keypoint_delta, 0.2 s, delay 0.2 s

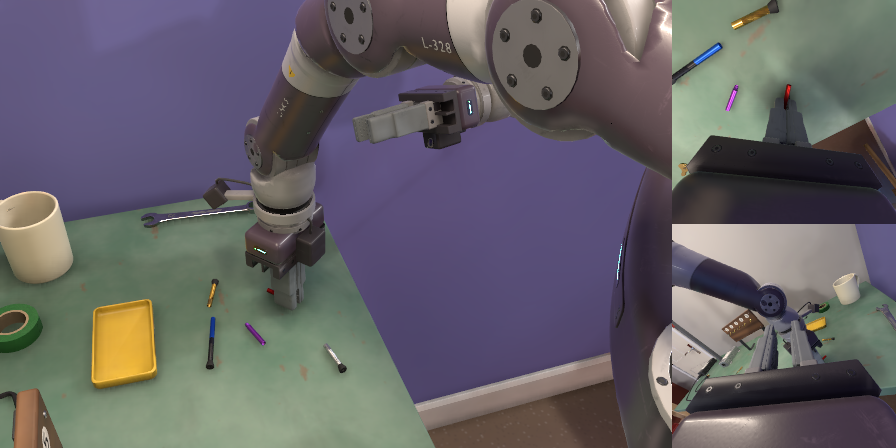R 44 406 691, -86 -1 -50, -46 42 79, 22. L -55 602 615, 0 100 0, 53 0 85, 5. Camera 614, 0 62 78, 100 -1 0

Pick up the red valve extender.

R500500500 L499480500495501499506501503
